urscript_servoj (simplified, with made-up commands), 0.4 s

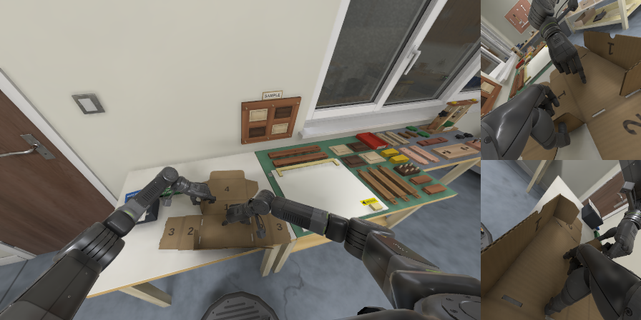R joints 37 31 -67 90 62 -46 -41, 413 -43 13, 16 -1 -99, 12 99 1, 70, tips 12 -12 123, 14 103 124, 6 44 72, -10 41 63, -21 39 57. L joints 51 18 -55 48 95 -70 -86, 512 86 47, -1 -13 -99, 10 99 -13, 20, tips 14 -23 106, 17 -71 107, 6 -43 74, -10 -41 66, -22 -39 59. Torso joints 389. Base. Camera 73 -12 708, 73 -11 -67, -15 -99 0
right: servoj([0.6480, 0.5365, -1.1660, 1.5657, 1.0850, -0.8047, -0.7165])
right: rq_move(69)
right: set_thumb([0.012, -0.012, 0.123])
right: set_index([0.014, 0.103, 0.124])
right: set_middle([0.006, 0.044, 0.072])
right: set_ring([-0.010, 0.041, 0.063])
right: set_little([-0.021, 0.039, 0.057])
left: servoj([0.8820, 0.3177, -0.9599, 0.8403, 1.6587, -1.2269, -1.5085])
left: rq_move(203)
left: set_thumb([0.014, -0.023, 0.106])
left: set_index([0.017, -0.071, 0.107])
left: set_middle([0.006, -0.043, 0.074])
left: set_ring([-0.010, -0.041, 0.066])
left: set_little([-0.022, -0.039, 0.059])
set_torso([0.389])
set_base([0.000, 0.000, 0.0000])

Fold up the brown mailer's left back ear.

right: servoj([0.6374, 0.5341, -1.1711, 1.5348, 1.1111, -0.7855, -0.7578])
right: rq_move(78)
right: set_thumb([0.015, -0.008, 0.124])
right: set_index([0.015, 0.102, 0.125])
right: set_ring([-0.010, 0.041, 0.064])
left: servoj([0.8735, 0.2014, -0.9828, 0.7449, 1.6068, -1.1604, -1.5081])
left: rq_move(196)
left: set_thumb([0.015, -0.021, 0.108])
left: set_ring([-0.010, -0.041, 0.065])
left: set_little([-0.021, -0.039, 0.059])
set_base([0.000, 0.000, 0.0006])
